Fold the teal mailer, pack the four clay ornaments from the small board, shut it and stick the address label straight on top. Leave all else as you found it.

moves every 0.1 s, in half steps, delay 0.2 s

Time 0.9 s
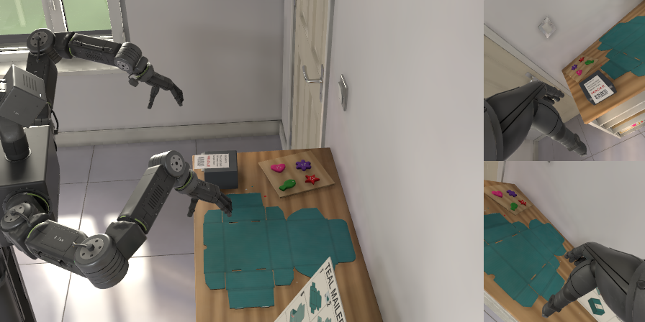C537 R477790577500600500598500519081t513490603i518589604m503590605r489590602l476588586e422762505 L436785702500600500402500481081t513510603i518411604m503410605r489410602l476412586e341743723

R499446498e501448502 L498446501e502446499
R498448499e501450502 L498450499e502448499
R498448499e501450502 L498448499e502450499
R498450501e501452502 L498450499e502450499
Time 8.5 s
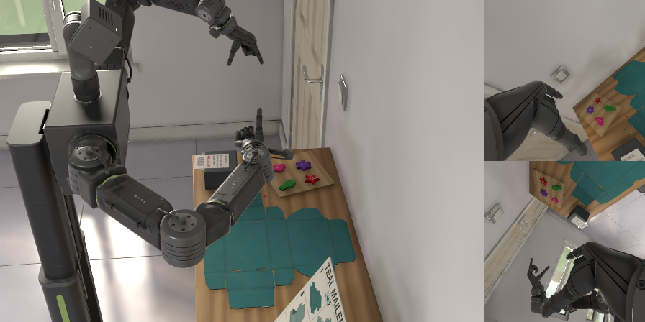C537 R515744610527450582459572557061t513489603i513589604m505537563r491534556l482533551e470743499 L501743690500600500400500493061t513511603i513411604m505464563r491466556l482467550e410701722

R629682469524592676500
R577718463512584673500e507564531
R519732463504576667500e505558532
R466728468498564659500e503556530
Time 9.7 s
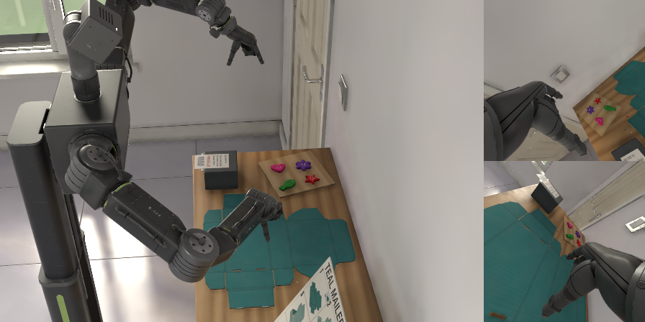C537 R514828599509600501513498599061t513489603i513589604m505537563r491534556l482533551e472768512 L502744690500600500400500493061t513511603i513411604m505464563r491466556l482467550e410701722

hold
hold
hold
hold
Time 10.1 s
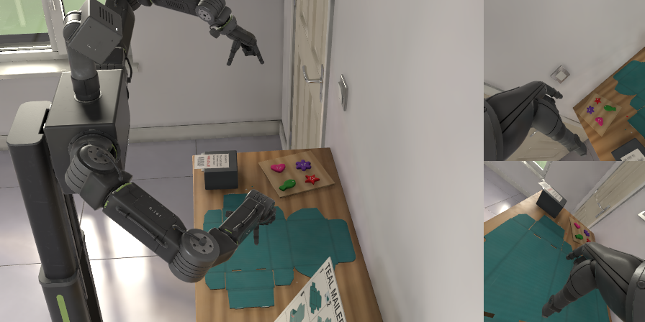C537 R510830598500600500515500599061t513489603i513589604m505537563r491534556l482533551e472769513 L502744690500600500400500493061t513511603i513411604m505464563r491466556l482467550e410701722

hold
hold
R498498499
hold
R497498497
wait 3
L498500499
L495506506500498500500
L493520521501494502500
L487542541501488504500
L482568559500482506500
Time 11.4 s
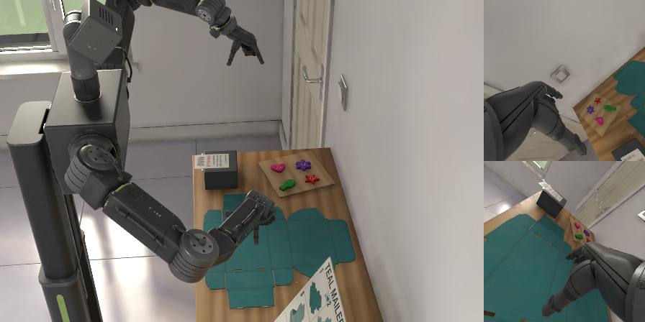C537 R510830598500600500515500599061t513489603i513589604m505537563r491534556l482533551e472769513 L501744691500600500400500492061t513511603i513411604m505464563r491466556l482467550e410702723

L474596570500480508500
L468626570499478511500
L463652559500478515500
L458676535499480517500e494612523
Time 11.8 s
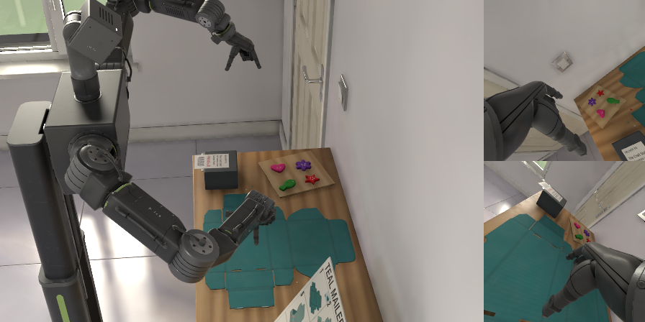C537 R510830598500600500515500599061t513489603i513589604m505537563r491534556l482533551e472769513 L498757701496600499402496482061t513511603i513411604m505464563r491466556l482467550e406714728

L455694503499486519500e501630518
L455704461499494519500e513648511
L457702417501504516500e526658497
L464688369499516511500e544664479
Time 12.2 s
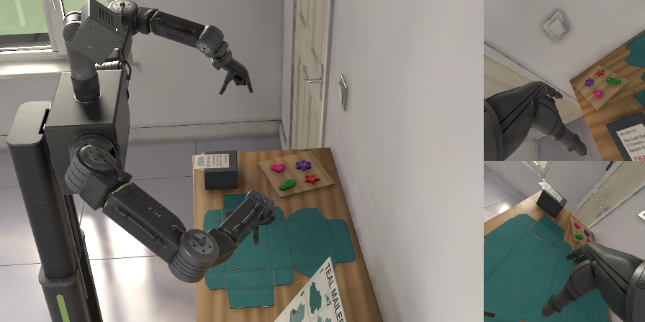C537 R510830598500600500515500599061t513489603i513589604m505537563r491534556l482533551e472769512 L492788707486599496405485472061t513511603i513411604m505464563r491466556l482467550e406735731

L470668330500526506500e558662463
L474638300499534498500e571646448
L473606283500540492500e581628435
L469574276497544484500e587608427
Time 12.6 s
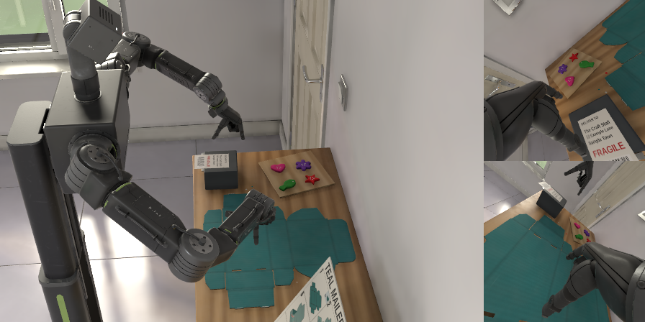C537 R510830598500600500515500599061t513489603i513589604m505537563r491534556l482533551e472769513 L486821685479598498404479481061t513511603i513411604m505464563r491466556l482467550e415762726

R498498499 L464544279496546478500e588590423
L459520293495546474500e587570419
L455502315494544473500e579554421
L452492341492540473500e571538428
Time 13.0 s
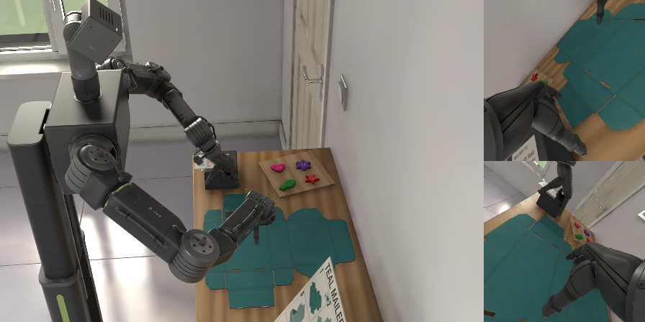C537 R510830598500600500515500599061t513489603i513589604m505537563r491534556l482533551e472769513 L481834646488599501401488507061t513511603i513411604m505464563r491466556l482467550e430780713

L452486370491536476500e561524437
L457484400492530479500e550514448
L467486428494522485500e537508462
L477490457495514491500e522504475
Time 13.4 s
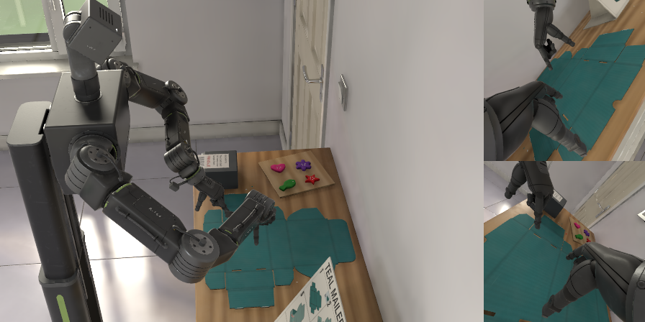C537 R510830598500600500515500599061t513489603i513589604m505537563r491534556l482533551e472769513 L474833619504600499405504530061t513511603i513411604m505464563r491466556l482467550e442785701

L488496479
hold
hold
hold
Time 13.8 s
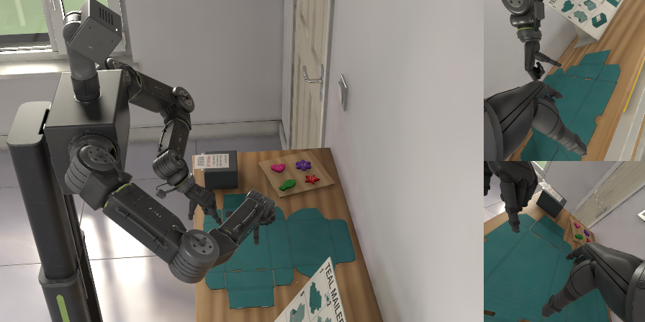C537 R510829598500600500515500599061t513489603i513589604m505537563r491534556l482533551e472769513 L471832611510599496408510538061t513511603i513411604m505464563r491466556l482467550e444786698

hold
L498498501
L496498501
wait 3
R498506501t500502501i500498501 L498504501t500498501i500502501
R496514501t500507501i500493501 L498510501t500493501i500507501
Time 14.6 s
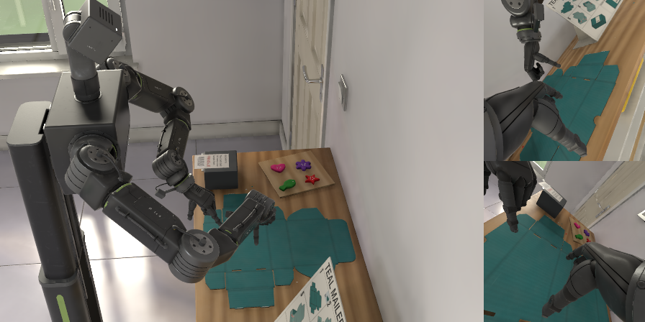C537 R510830598500600500515500599061t513489603i513589604m505537563r491534556l482533551e472769513 L470832611509599496408510538061t513511603i513411604m505464563r491466556l482467550e444786698

R496524499t500510499i500489497 L500518500t500490498i500511496
R496528499t500512494i500488492 L500522500t500488494i500511493
R496532499500500500500i500491489 L499526498i500512487
R496534499i500493488 L498528501i500506492
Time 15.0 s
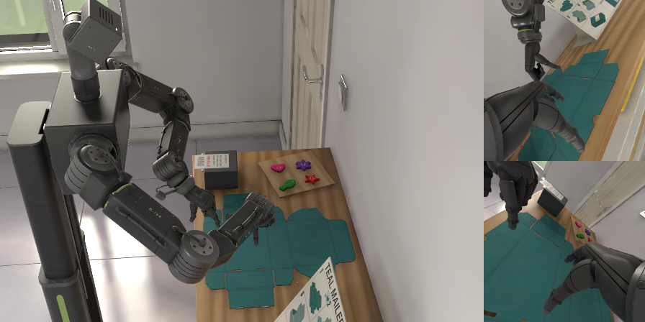C537 R510833598500600500515500599046t512498602i513576603m505537563r491534556l482533551e471770513 L471834611509599496408510538046t512501602i513423601m505464563r491466556l482467550e443787698

R496536499i500497494 L498530501i500504494
R496538501t499496491i500497496 L498530501t499504491i500502498
R496536501500500500500t499500488 L500532500t499500487
R496538499 L500532500t499498493i500501499
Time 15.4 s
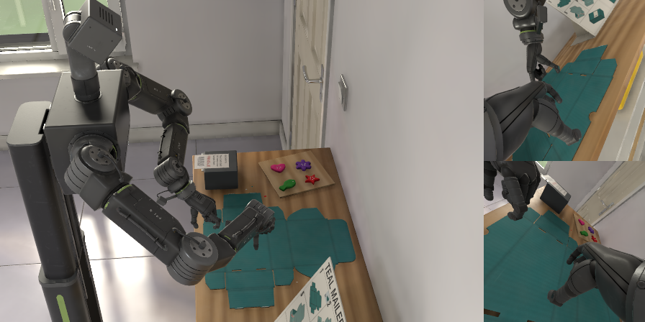C537 R509840598500600500515500599035t513506600i513570592m505537563r491534556l482533551e470773515 L471840611509599496408510538035t513494600i513431592m505464563r491466556l482467550e442788697

R498534499t500504494 L500530500t500497494e501504496
R496534499t500501501i500498500 L500526500t500499501i500502499
R496528501t500505500i501494499m500500498r500500498l501500498 L500520500t500499499i500499500
R496522499t500501499i499500500m499500500r500500499l501500500 L500516500t500498499i500499500
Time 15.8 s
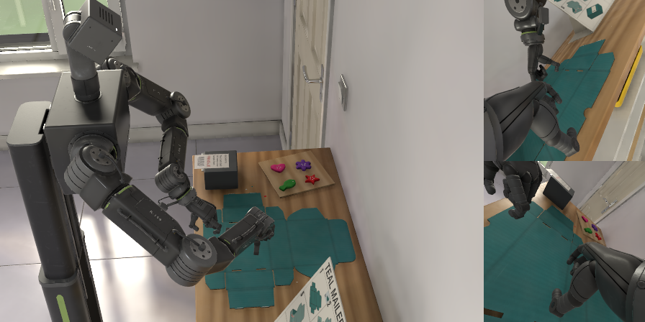C537 R509846598500600500515500599031t513509592i513568591m505537563r491534556l482533551e469776517 L471845611509599496408510538031t513492592i513432591m505464563r491466556l482467550e441789697

R498512501t500501497i500502500m500500501 L498510499
Rm500500501r500500501
hold
hold
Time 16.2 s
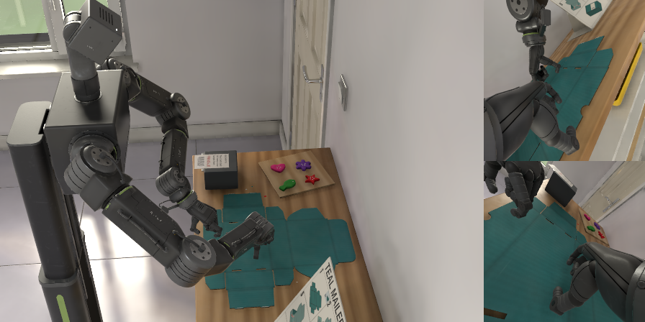C537 R509849598500600500515500599029t513510591i513568591m505537563r492534555l482533550e469778518 L471847611509599496408510538030t513490591i513431591m505464563r491466556l482467550e441790696

hold
hold
hold
R496498501
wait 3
R498516501
R498530501
R498536501
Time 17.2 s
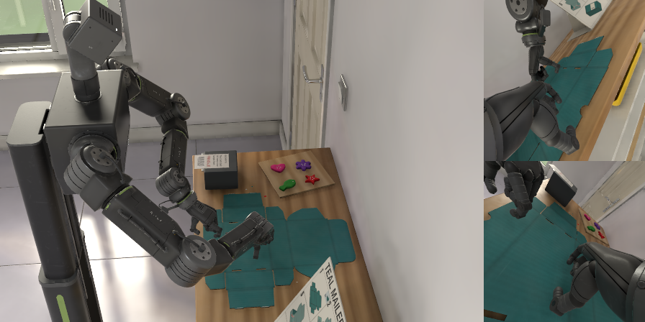C537 R509849598500600500515500599030t513510591i513568591m505537563r492534556l482533550e469778518 L471847611509599496408510538030t513490591i513431591m505464563r491466556l482467550e441790696

R498530499
R498518499
R498516499
hold
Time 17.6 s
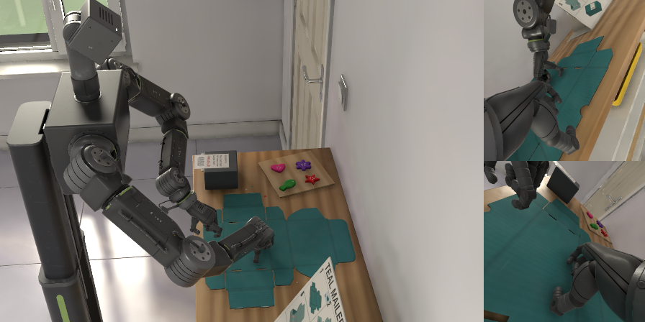C537 R509854598500600500515500599029t513510590i513569591m505537563r492534556l482533550e468780520 L471847611510599496408510538030t513490591i513431591m505464563r491466556l482467550e441790696

Ri500500501 L502500501
hold
Ri499500501 L502502501
R498522499t499499500 L504518501
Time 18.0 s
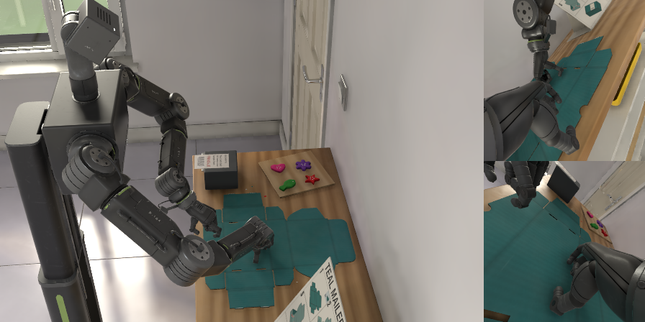C537 R509854598500600499515501599029t513511590i513569591m505537563r492534556l482533550e469780520 L471847611509599496408510538030t513490591i513431591m505464563r491466556l482467550e441790696

R498526499 L506534500500502500500
R498528499t499499501i499500502 L506540500
L509534502
Rt499498501 L513520502
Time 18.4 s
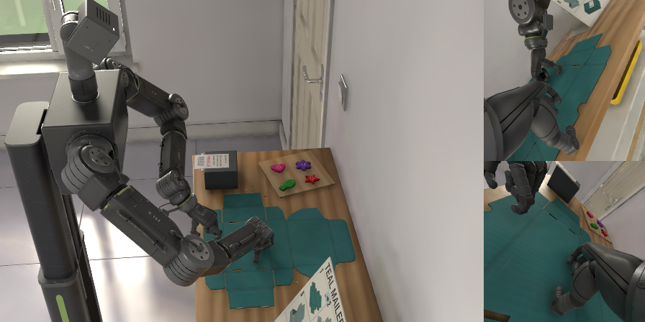C537 R509854598500600499515501599029t513511590i513568591m505537563r492534556l482533550e469780520 L471852611510599496408510539030t513490591i513431591m505464563r491466556l482467550e440791695

L517508501
Ri499501502 L518506503t499501500
L517504501499500496500
L513498502494500487500
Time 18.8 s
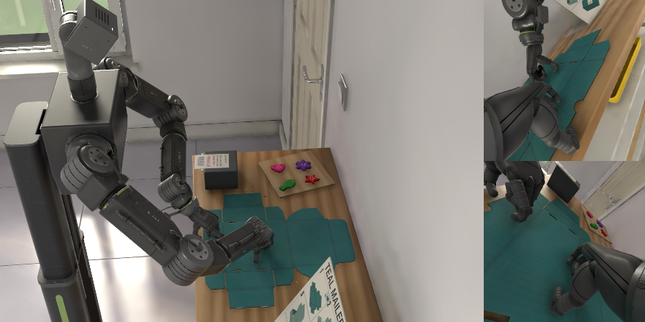C537 R509854598501600499516501599030t513510591i513568591m505537563r492534556l482533550e469780521 L473854611509599496408510539030t514490591i513431591m505464563r491466556l482467550e440791695

L507490502490500474500e478506510
L503482503486500465500e467508516
Ri499502502 L501474504482500459500e461508517
L501468504483500463500e465506516
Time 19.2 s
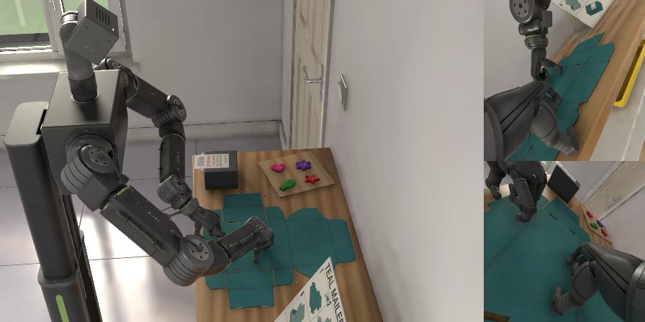C537 R509854598501600499515501599030t513510591i513568591m505537563r492534556l482533550e469780521 L474852611522597492410523538032t513491591i513431591m505464563r491466556l482467550e438792696

L505466503485500471500t498498499
L511466501491500482500t500499499
L519466501496500493500
Ri499503502 L530468502500500500500t501500500
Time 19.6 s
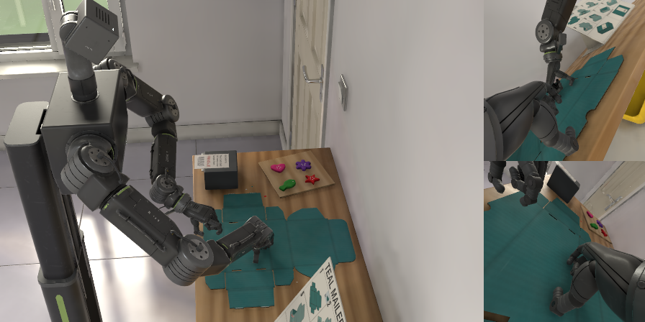C537 R509854598501600499515501599030t513510591i513568591m505537563r492534556l482533550e469780521 L475846611539590483417543535030t512490591i513431591m505464563r491466556l482467550e433793699

L536472502503500503500
Rt499499500 L542478500504500507500
L548482501505500511500
L552488502504500513500e543476496
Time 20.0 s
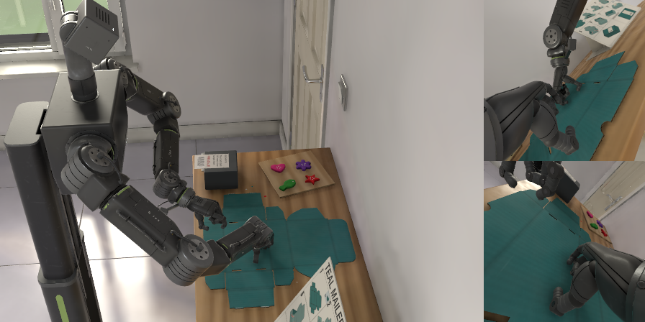C537 R509854598501600499515501599030t513510591i513568591m505537563r492534556l482533550e469780521 L480841612539591484416542535030t513490591i513431591m505464563r491466556l482467550e436790700

L557494502504500515500
Ri499504502 L559502502506500515500
Ri499504503 L559508502507500517500
L552514502506500515500
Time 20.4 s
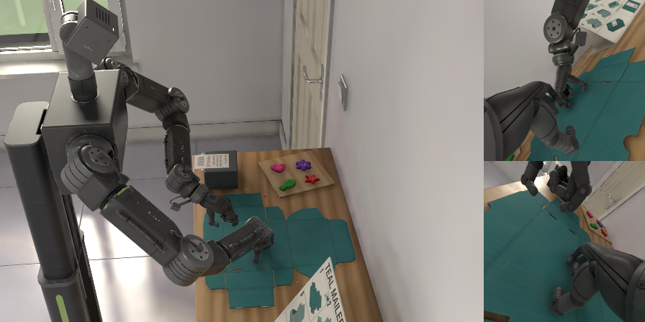C537 R509854598501600499515500599030t513510590i513568591m505537563r492534556l482533550e469780520 L488839612531594487413533537030t513490591i513431591m505464563r491466556l482467550e443786699

L549520503506500515500
L540524503506500513500
L529524506505500511500
Ri499505503 L492510523502504508500
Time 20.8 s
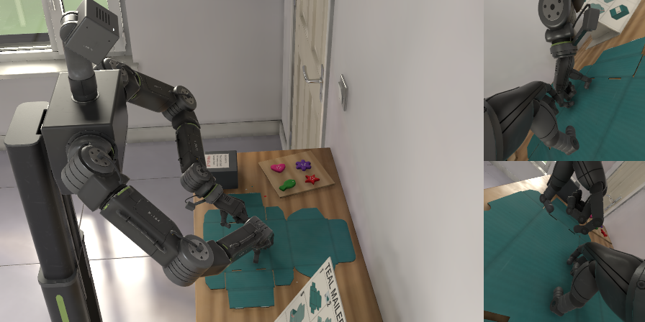C537 R509854598501600500515500599030t513510591i513568591m505537563r492534556l482533550e468780520 L496842612522597491411524538030t513490591i513431591m505464563r491466556l482467550e448784696

L451494547501508504500e469476553
L425494578501514502500e445464583
Rt499498501 L422504597500520500500e429454593
L433522607500520500500e422452589
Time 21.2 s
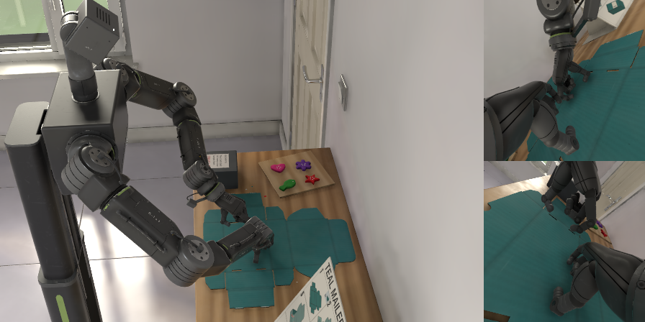C537 R509854598501600500515500599029t513510590i513568591m505537563r492534556l482533550e468780520 L491843619519598491412521542030t513490591i513431591m505464563r491466556l482467550e445781703

L450528602500516500500
L484516575
Ri498506503 L518498543501500502500
L542484515501492502500
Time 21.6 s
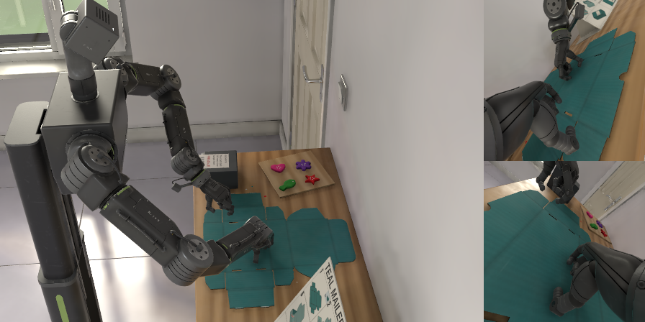C537 R509854598501600500515500599030t513510591i513568591m505537563r492534556l482533550e468780520 L481846636519598490416522550030t513490591i513431591m505464563r491466556l482467550e432773716

L551478498501490502500
L548478486500488500500
Ri498507502 L545478475500490500500
L538484466500490500500
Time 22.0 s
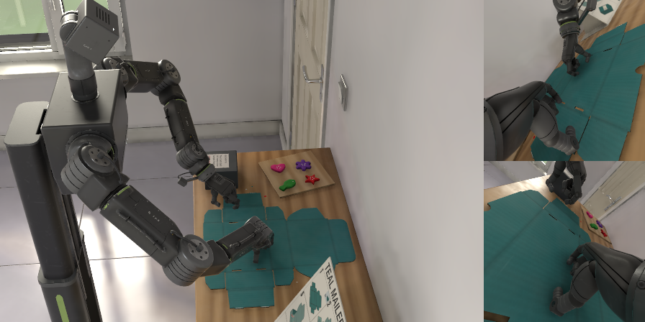C537 R509854598501600500515500599030t513510591i513568591m505537563r492534556l482533550e468780520 L488842637519598490414521546030t513490591i513431591m505464563r491466556l482467550e435772716

L532488460500490500500e539514470
L522494454500490500500
Rt499498500 L513498451501490502500
L500506450502490508500
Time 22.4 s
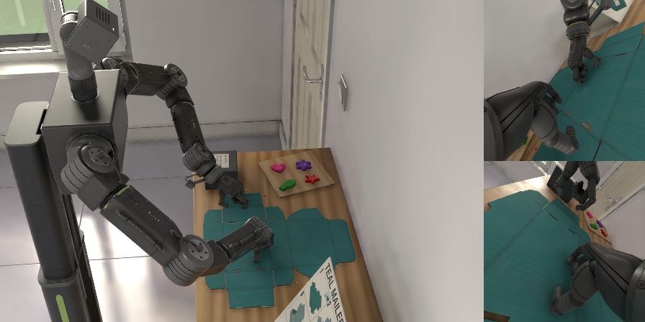C537 R509854598501600500515500599030t513510591i513568591m505537563r492534556l482533550e469780520 L493840631520598492411521541030t513490591i513431591m505464563r491466556l482467550e441774711

Ri498507503 L496506456506490513500
Ri498508503 L502480472505496511500
L518454491504506505500
L543460511504520501500
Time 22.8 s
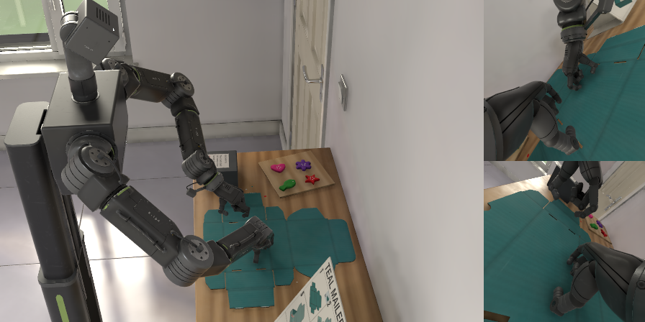C537 R509854598501600500515500599030t513510590i513568591m505537563r492534556l482533550e469781520 L493840623515599495408516536030t513490591i513431591m505464563r491466556l482467550e447778704

L564488525504532501500e523446516
L575514537504538501500e525446514
L577524542504540499500e527446509
L570528548504540499500
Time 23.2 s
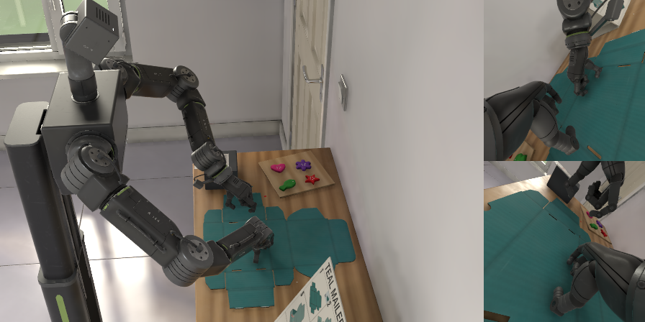C537 R509854598501600500515500599030t513510590i513568591m505537563r492534556l482533550e468780520 L501836626513599495415514551030t513490591i513431591m505464563r491466556l482467550e451769707

L565530554506542498500
Ri498509503 L562532555504542499500
L559534554504540499500
L559532552504540499500
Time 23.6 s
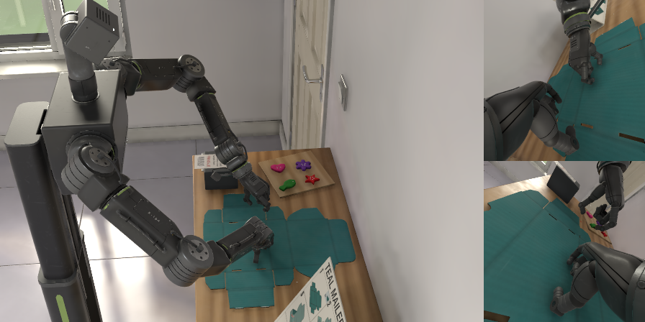C537 R509854598501600500515500599030t513510590i513568591m505537563r492534556l482533550e468780520 L512841635513599495431513571030t513490591i513431591m505464563r491466556l482467550e457760706

L556532550506538498500
L550538542506532498500
L536544531506524498500
L519536515
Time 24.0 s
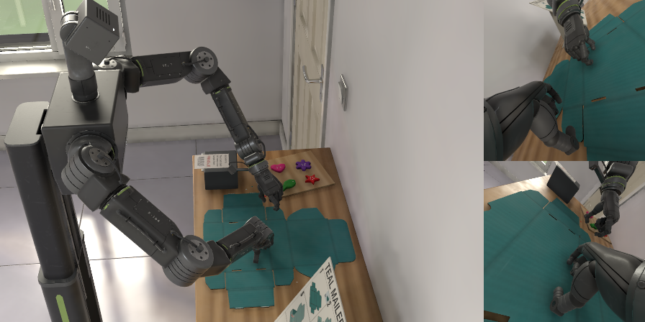C537 R509854598500600500515500599030t513510590i513568591m505537563r492534556l482533550e468780520 L521847644513599494449512585030t513490591i513431591m505464563r491466556l482467550e469750695

Ri498510503 L508520506502506499500
L502508501
hold
Rt500497501
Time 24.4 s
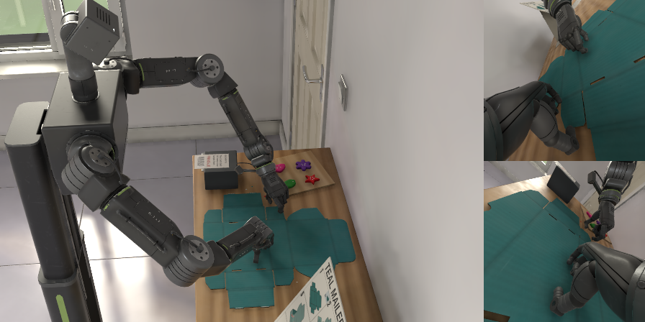C537 R509854598501600500515500599030t513510590i513568591m505537563r492534556l482533550e468780520 L524851646513599495455511588030t513490591i513431591m505464563r491466556l482467550e471752691

hold
hold
L504504501
L506506500
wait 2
Ri498511503
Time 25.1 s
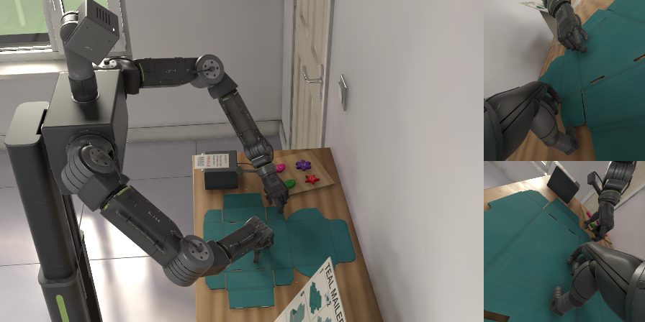C537 R509854598500600500515500599030t513510591i513568591m505537563r492534556l482533550e469780520 L524852646513599495454511588030t513490591i513431591m505464563r491466556l482467550e471752690

Rt499497501
hold
L498498494499496502500
Rt498497501 L484488482499482502500
L465478466497470503500
Ri498511502 L447474453495462506500e430550581
Rt497497500 L431476447495462506500e413578575
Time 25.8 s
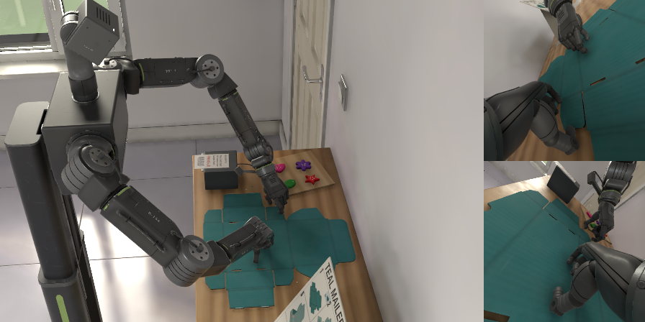C537 R509854598500600500515500599030t513510591i513569591m505537563r492534556l482533550e468780520 L522850643513599495449511585030t513490591i513431591m505464563r491466556l482467550e468753695

L417486443497464503500e408594556
Rt498498501i499507502 L404496442496464501500e412596536
Rt499502500i500498500m500500499r500500499l500500499 L397502438496466501500e423592514
Rt500505500i501494500m500500497r500500497l500500498 L394506435496468501500
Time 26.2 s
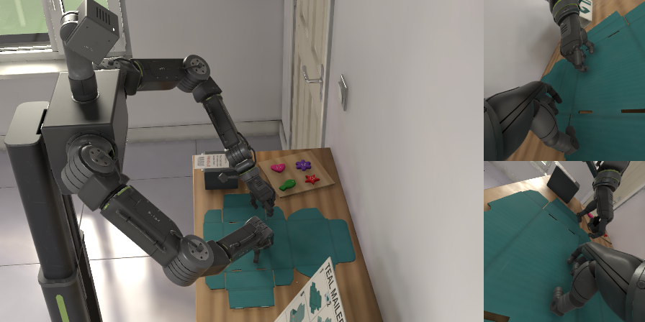C537 R509854598500600500515500599031t513510591i513570591m505537563r492534556l482533550e468780520 L509847634511599496431510572030t513490591i513431591m505464563r491466556l482467550e453767705

Rt500504500 L393506433497468503500
Rt500503500i500495500m500500497l501500498 L393506431497466503500
Rt500501500i500499500m500500497r500500498l500500498 L391502432495466504500e455576461
Ri500500501 L401508437495468504500e462572455
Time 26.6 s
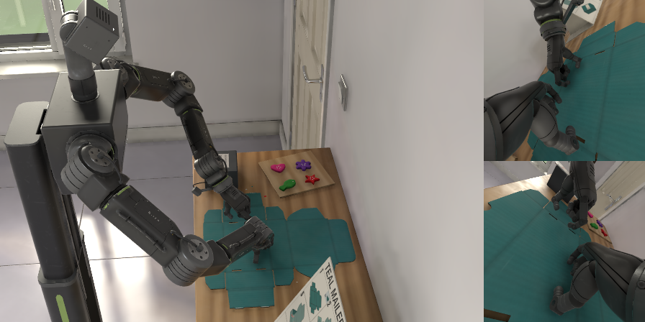C537 R509854598500600499516501599027t513512590i513567590m505537560r492534553l482533549e469780520 L490847623510599497418510556030t513490591i513431591m505464563r491466556l482467550e443782704

Ri500501501m500500499r500501499l500501499 L424524451497476503500e469560457
Rt500499500m500500501 L451534468498484501500e475544464
Rr500501501l500500501 L477526486e486524479
Rm500500502r500500501 L493514496e493510491
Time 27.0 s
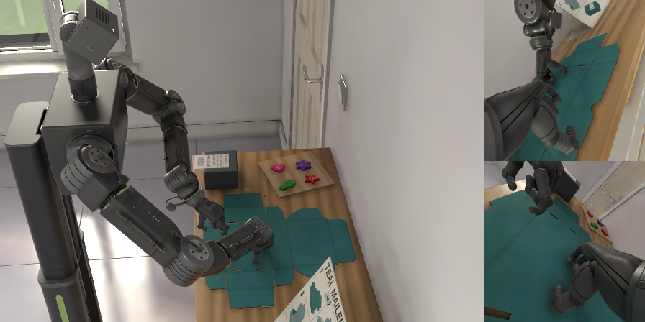C537 R509854598500600499515501599027t514512590i513567590m505537558r492534552l482533547e469780520 L474849612510599496409510540030t513490591i513431591m505464563r491466556l482467550e437792697

Rt499499501m500500502
Rr500500501l500500501
Ri499502501r500500501
Rm500500501
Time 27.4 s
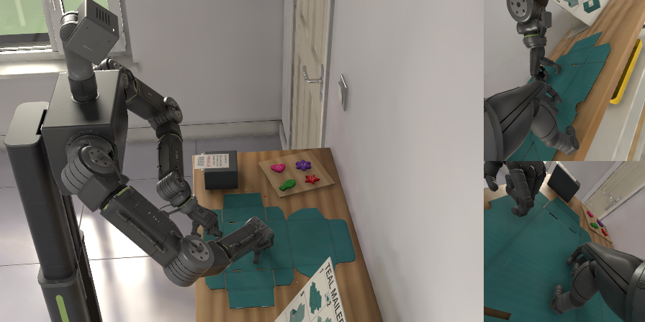C537 R509854598500600499516501599027t514512590i513566590m505537560r492534553l482533548e469780520 L472851611510599496408511539030t513490591i513431591m505464563r491466556l482467550e436794696

Rr500500501
Rt499499500 L505502503
Rl501500501 L507502504
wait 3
L502504501501498502500
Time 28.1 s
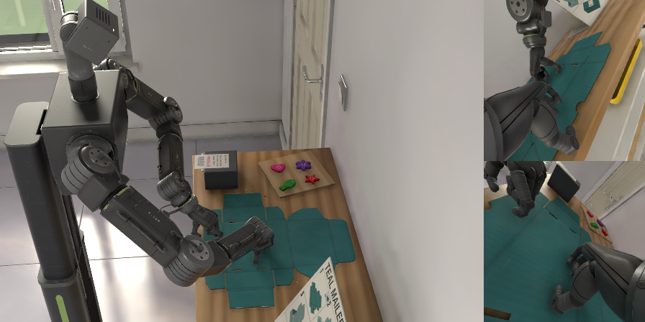C537 R509854598500600499516501599027t513512590i513566590m505537561r492534554l482533549e469780520 L472852611510599496408511539030t513490591i513431591m505464563r491466556l482467550e436794696

R499526502 L502506501
L504514501
L507520502
L511518503
L515512502
